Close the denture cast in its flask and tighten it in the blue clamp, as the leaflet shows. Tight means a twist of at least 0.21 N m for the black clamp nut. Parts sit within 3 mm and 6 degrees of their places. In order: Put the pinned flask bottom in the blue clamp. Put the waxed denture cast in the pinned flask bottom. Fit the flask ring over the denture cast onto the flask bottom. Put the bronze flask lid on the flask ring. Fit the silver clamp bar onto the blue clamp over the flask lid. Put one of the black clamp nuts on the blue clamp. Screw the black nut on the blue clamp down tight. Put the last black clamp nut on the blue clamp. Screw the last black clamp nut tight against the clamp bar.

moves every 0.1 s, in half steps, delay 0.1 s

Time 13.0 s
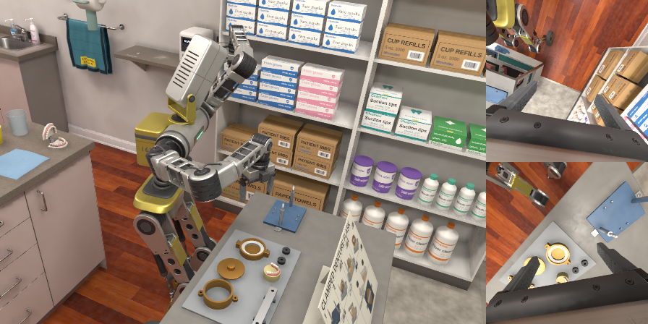C531 R525719546500600501585499553110e482667490 L500667711500600500523500597110e509626641

R498566426497534501500
R499570429497534501500e458528472
R499574436500530500500e461528476
R498578445500526500500e468532480
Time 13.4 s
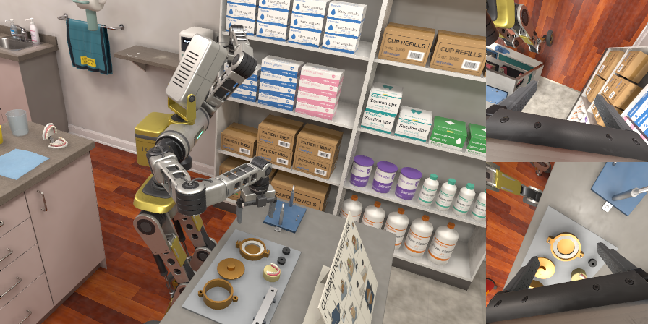C531 R524734530500600500595500530110e472675482 L500667711500600500523500597110e509626641

R499570464500518500500e483528490
R502556482e497516498
R501530494498502499500e502508501
hold
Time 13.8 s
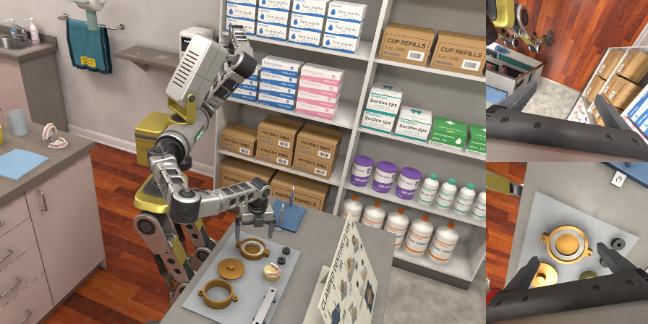C531 R524748524500600500598500520110e468681480 L500667711500600500523500597110e509627641

hold
hold
R500520500
R500540500
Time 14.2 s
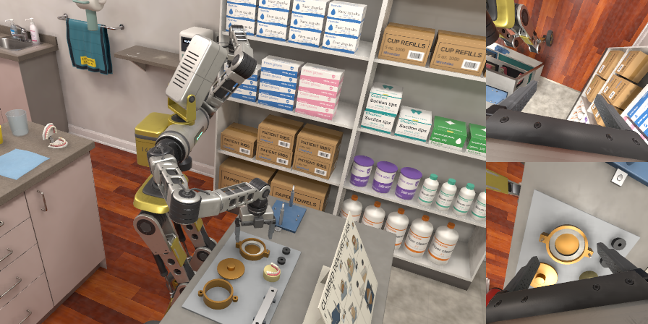C531 R524748524500600500598500520110e468681480 L500667711500600500523500597110e509627641

R498546499
R498538499
R500532500
R500526500
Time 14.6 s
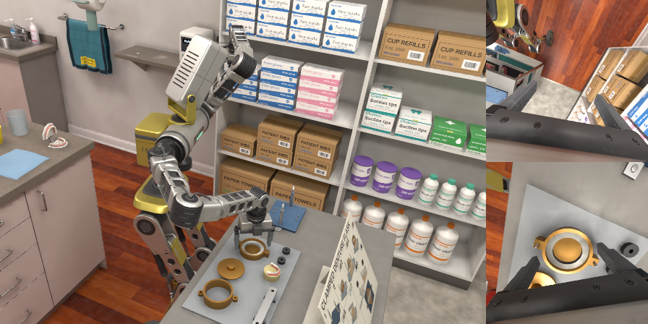C531 R524758524500600500598500520110e470685480 L500667711500600500523500597110e509627641

R500516500
hold
hold
R500500500500500500474
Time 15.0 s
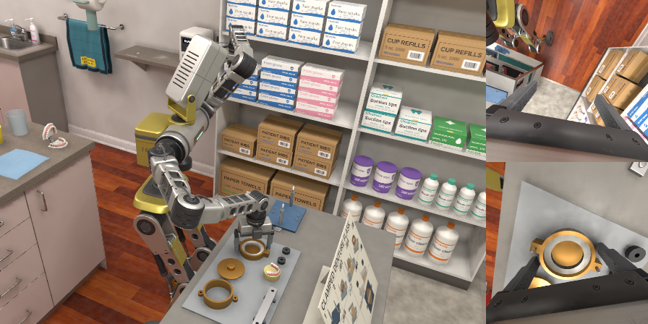C531 R524760524500600500598500520110e470685480 L500667711500600500523500597110e509627641

hold
hold
hold
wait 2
R500466500
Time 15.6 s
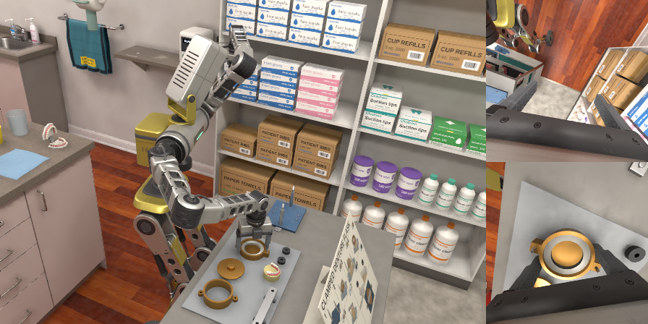C531 R524760524500600500598500520095e470685480 L500667711500600500523500597110e509627641

R502428501
R512400512
R518390528500502500500
R532398548e542458523
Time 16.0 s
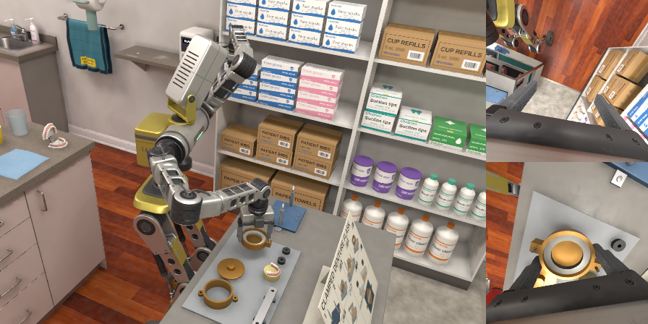C531 R526742526500600500598500519095e470679481 L500667711500600500523500597110e509627641

R544418567e561454538
R551444581
R557462587501502498500
R561476591
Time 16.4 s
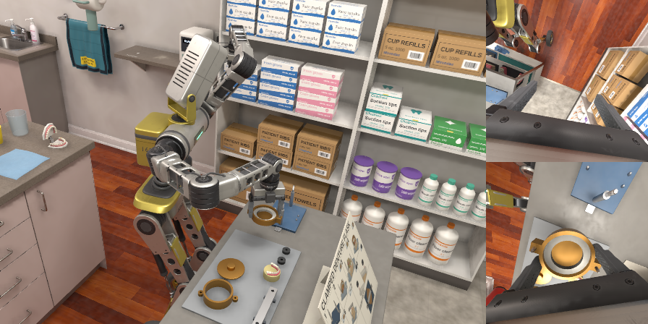C531 R537730542499600500598500518095e486672491 L500667711500600500523500597110e509626641

R562488594501502498500
R561494596500502500500
R562496594
R563500593501502498500
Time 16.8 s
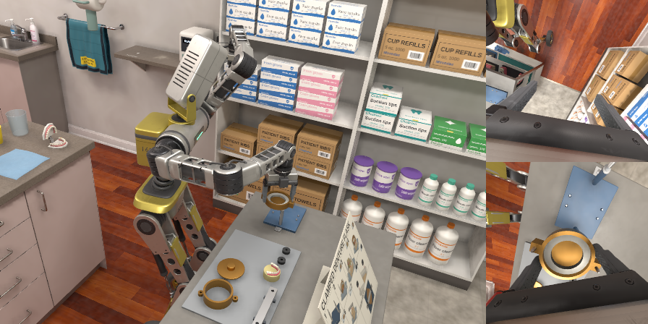C531 R548728560499600500599501517095e498671504 L500667711500600500523500597110e509626641

R559506588e550502594
R545518568499502497500
R529532544
R515552518
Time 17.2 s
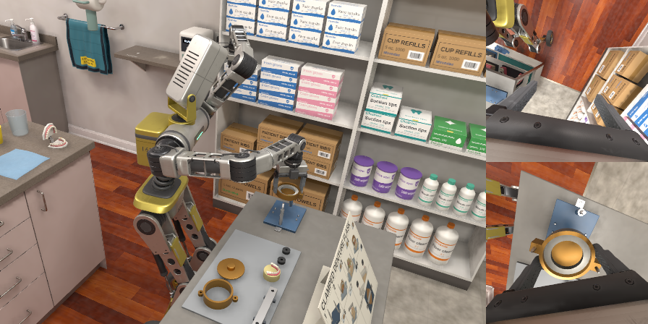C531 R560733578500600500599500516095e510674526 L500667712500600500523500597110e509627641

R505568503500500500500
R501574498
R501568498
R498550499
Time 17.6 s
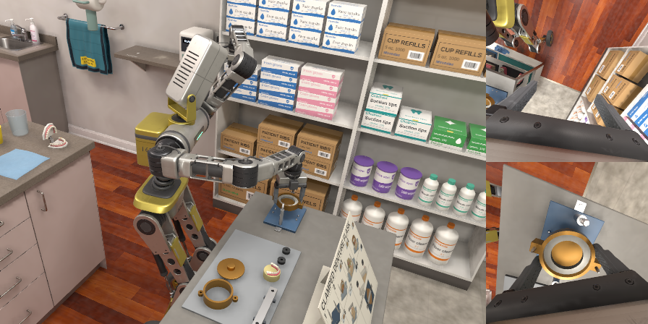C531 R561749578500600500599500515095e512682527 L500667711500600500523500597110e509626641

R498534499
R500518500
R498510499
R499502502
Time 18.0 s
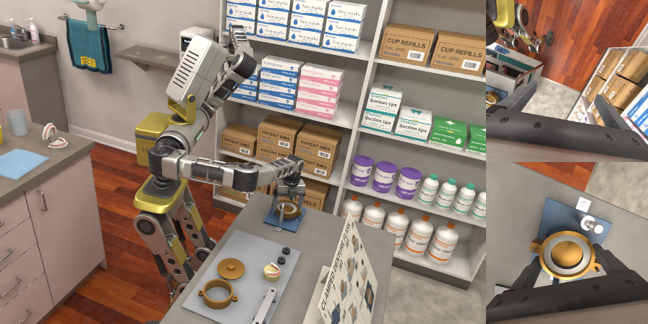C531 R561755578500600500599500516095e512685527 L500667711500600500523500597110e509626641

hold
hold
hold
R500502500
R498510499
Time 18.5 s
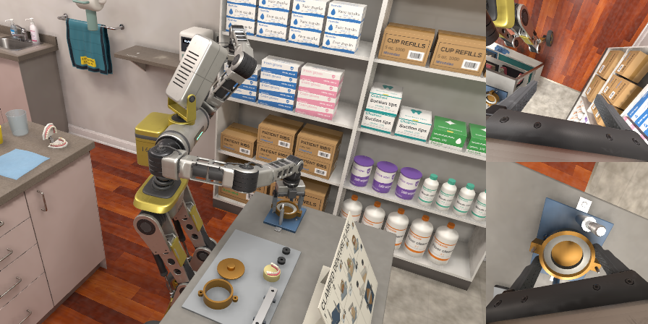C531 R561755579500600500599500516095e512686527 L500667711500600500523500597110e509626641

R498516499
R500516500
R500510500
hold
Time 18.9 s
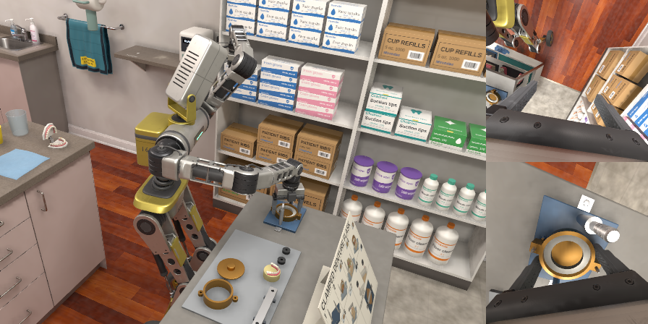C531 R561759578500600500599500516096e512688528 L500667711500600500523500597110e509626641

R500498500500500500500
hold
R500502500500500500512
hold
hold
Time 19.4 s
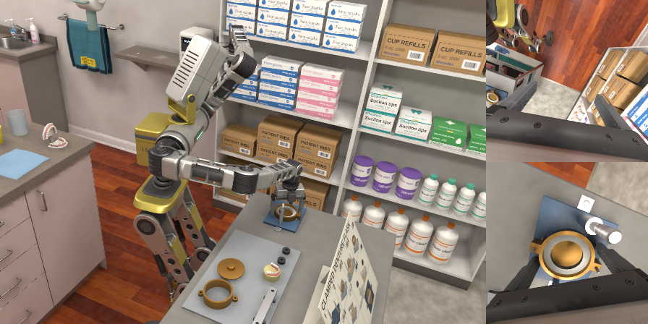C531 R561760578500600500599500516107e512688528 L500667711500600500523500597110e509626641

hold
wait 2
R500470500
R500436500
R500412500
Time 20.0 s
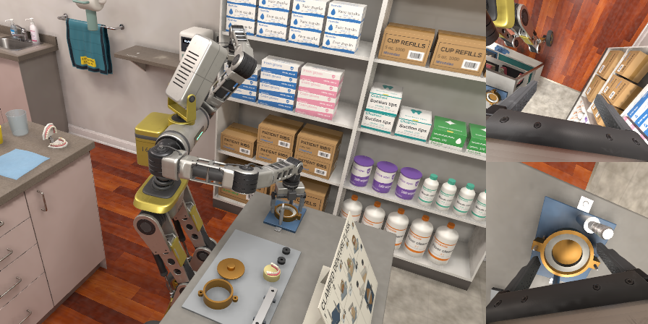C531 R561753578500600500599500516107e512684527 L500667711500600500523500597110e509626641

R498406499
R499416497
R497436489
R491456464
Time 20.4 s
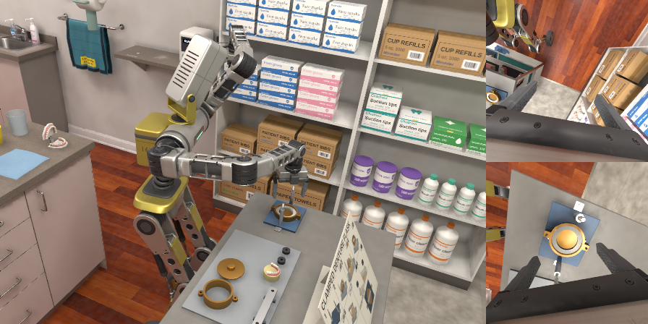C531 R560735577500600500599500516107e510676525 L500667712500600500523500597110e509627641

R485468439500500500472
R480482417500502500500e468484433
R477492404e461488427
R476498398499502502500
